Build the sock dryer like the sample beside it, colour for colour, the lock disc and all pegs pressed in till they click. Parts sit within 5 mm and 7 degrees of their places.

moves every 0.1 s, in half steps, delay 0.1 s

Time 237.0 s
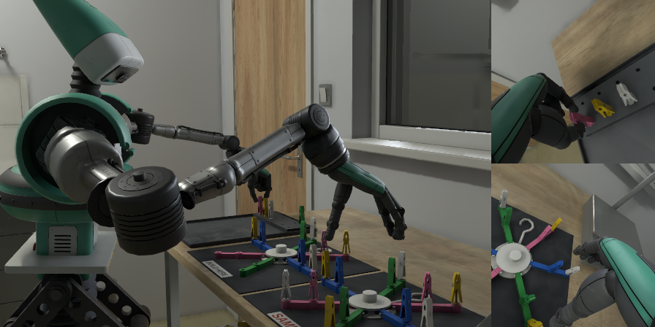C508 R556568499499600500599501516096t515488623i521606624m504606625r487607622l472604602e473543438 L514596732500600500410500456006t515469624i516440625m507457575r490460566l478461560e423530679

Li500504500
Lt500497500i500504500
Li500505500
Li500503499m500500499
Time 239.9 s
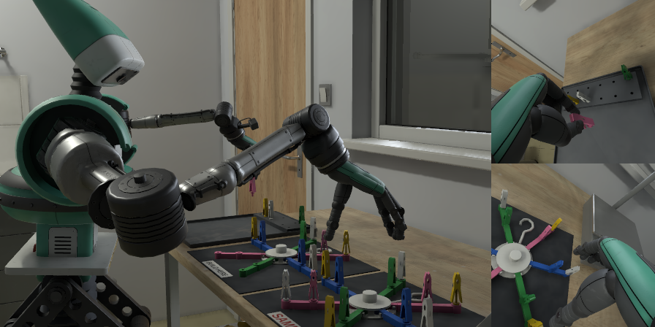C508 R556568499499600500599501516096t515488623i521606624m504606625r487607622l472604602e474543438 L508570685500600502437502422000t515465624i516445625m507455563r490458556l478458551e409529679

L484504376498468501500
Re501500502 L484502376498468501500e571478499
L483504377499468503500e586470494
L483500379499468503500e600468487
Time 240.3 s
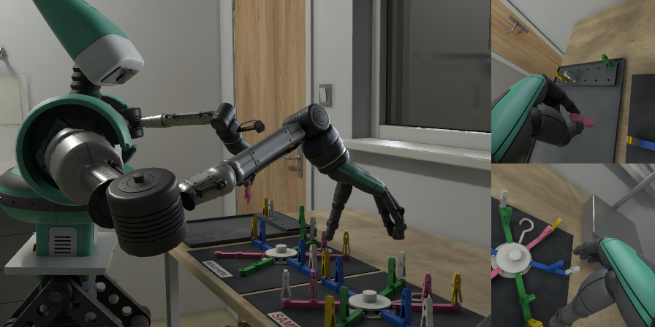C508 R556568499499600500599501516096t515488623i521606624m504606625r487607622l472604602e473543438 L505570659501600502458502409000t515465624i516445625m507455563r490458556l478458551e422525679

L484506376498468505500t505472487r500499499e613472476
L485504378500470504500e620470464
Re500496500 L485506383499470503500e614458451
L484514390499472503500e604450440
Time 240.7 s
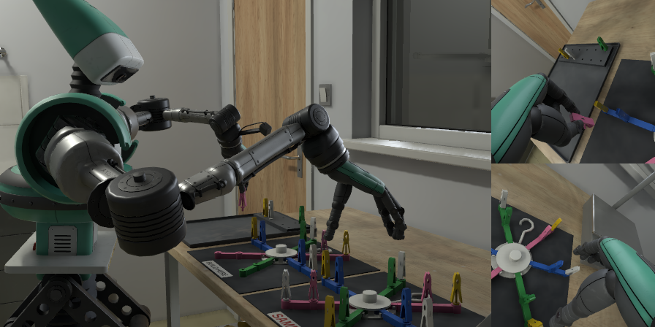C508 R556568499499600500599501516096t515488623i521606624m504606625r487607622l472604602e473543438 L502571633500600502480502402000t515465623i516444625m507455563r490457556l478458551e446517671

L487532413499478503500e583456442
L490550438499484503500e563468447
L494564465499490503500e543476461
L498568487e528492475
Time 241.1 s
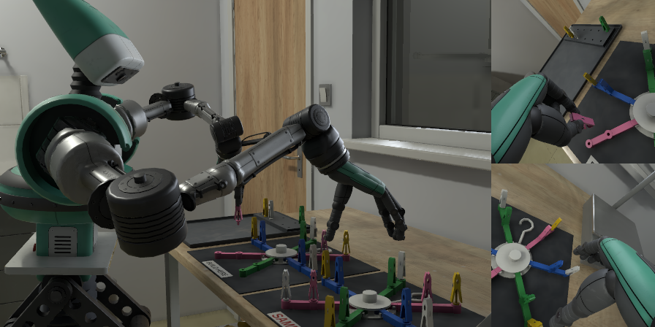C508 R556568499499600500599501516096t515488623i521606624m504606625r487607622l472604602e474544438 L499577617500600503494503400000t515465623i516444625m507455563r490457556l478458551e459511662

L499556498e515508490
L498538501498500501500e509514496
L497518499
hold
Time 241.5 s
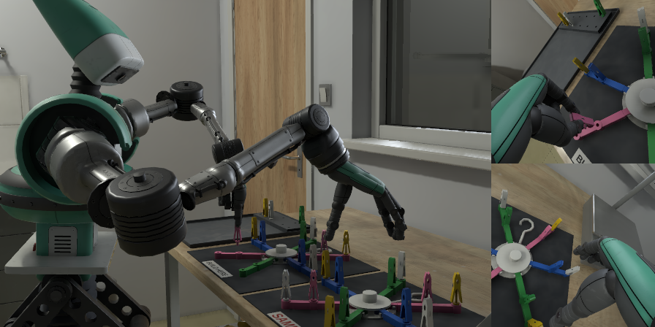C508 R556568499499600500599501516096t515488623i521606624m504606625r487607622l472604602e474543438 L499590615499600502496502400000t515465623i516444625m507455563r490457556l478458551e464512658

L500500500
hold
hold
L503500501500498500500
L505500502503494501500
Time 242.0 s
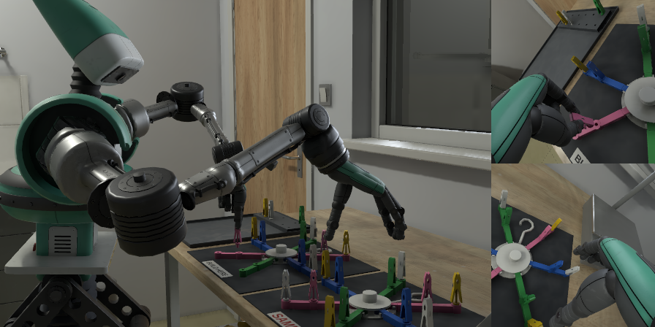C508 R556568499499600500599501516096t515488623i521606624m504606625r487607622l472604602e473543438 L499590615499600502496502400000t515465623i516444625m507455563r490457556l478458551e464512658

L505502502
L504506500
L502512499500498500500
L500514500
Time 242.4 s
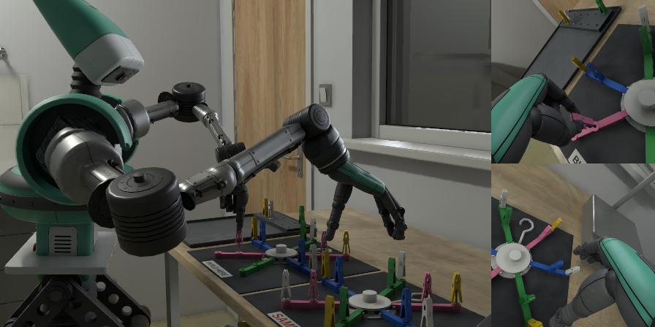C508 R556568499499600500599501516096t515488623i521606624m504606625r487607622l472604602e473543438 L500591615498600503499503400000t515465623i516444625m507455563r490457556l478458551e465513657

L498514501
L500514500
L500512500
L498510501
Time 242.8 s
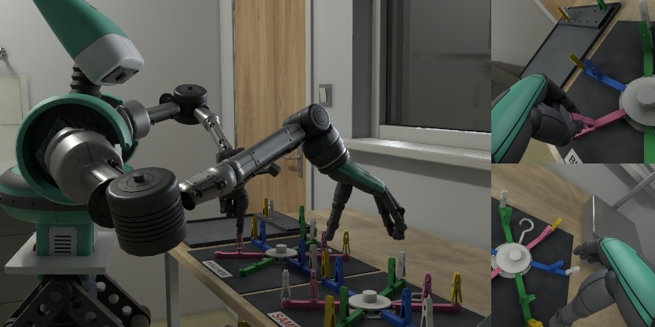C508 R556568499499600500599501516096t515488623i521606624m504606625r487607622l472604602e474543438 L500594616498600503499503400000t515465623i516444625m507455563r490457556l478458551e466514657

Lt506473488i506528485
hold
L500504500
hold
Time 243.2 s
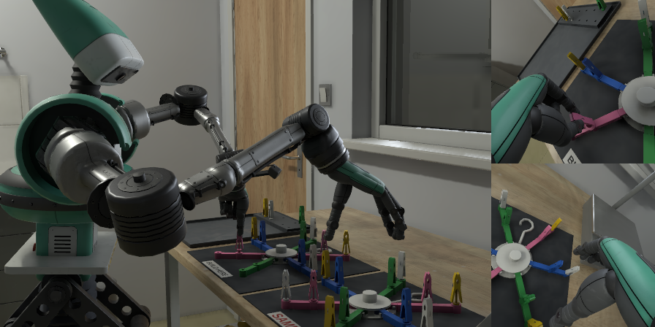C508 R556568499499600500599501516096t515488623i521606624m504606625r487607622l472604602e473543438 L500594616499600503499503400000t516465623i516445625m507455563r490457556l478458551e466514657

hold
L498510501
L498516501
L498522501
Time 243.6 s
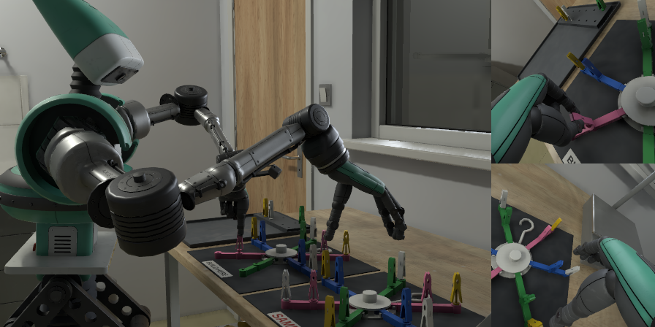C508 R556568499499600500599501516096t515488623i521606624m504606625r487607622l472604602e473543438 L500595616499600504499504400000t516465623i516445625m507455563r490457556l478458551e466515657

L498526501
L498522501
L498520501t502473488
hold
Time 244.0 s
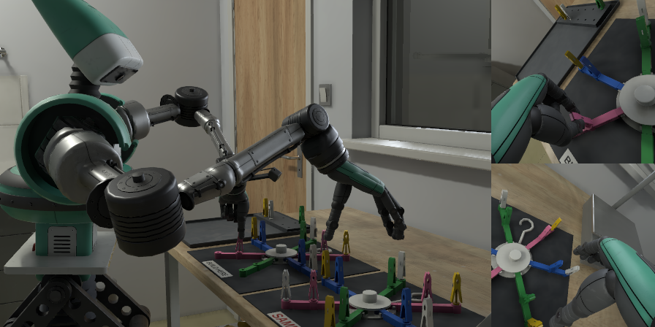C508 R555568499499600500599501516096t515488623i521606624m504606625r487607622l472604602e473543438 L500596615499600504499504400000t517465623i516445625m507455563r490457556l478458551e467515657

L496520502
L496520502
hold
Lt503468484i507533481
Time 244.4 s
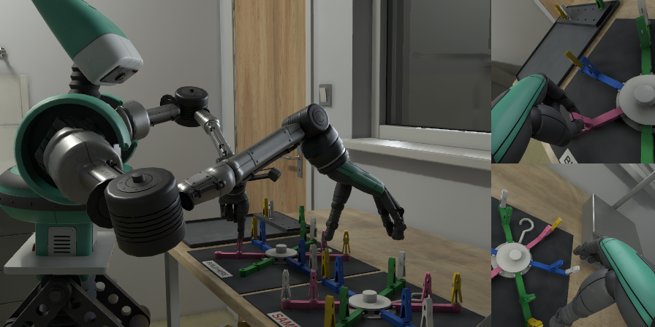C508 R555568499499600500599501516096t515488623i521606624m504606625r487607622l472604602e473543438 L501596615499600504499504400000t516465623i516444625m507455563r490457556l478458551e467515657

L496510502t505459476i509540472
L496502502499502503500t506458475i510542470
L498498501499508503500
L500498500500512500500
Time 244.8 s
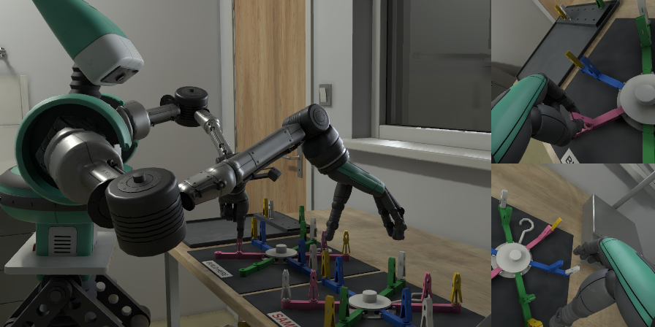C508 R556568499499600500599501516096t515488623i521606624m504606625r487607622l472604602e474543438 L500596616498600503497503400000t516463623i516444625m507455563r490457556l478458551e466515657

L500498500500514500500i510543469
L500498500500514500500
hold
hold
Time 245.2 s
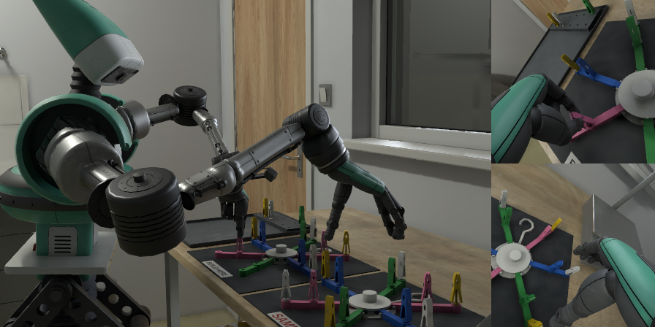C508 R556568499499600500599501516096t515488623i521606624m504606625r487607622l472604602e474543438 L500596616499600504488504401000t516463623i516443625m507455563r490457556l478458551e465515658

Lt504469484i508536479
Lt501489496i502513495
Lt500501500i500499500
Li500498500
Lt500501500i500498500
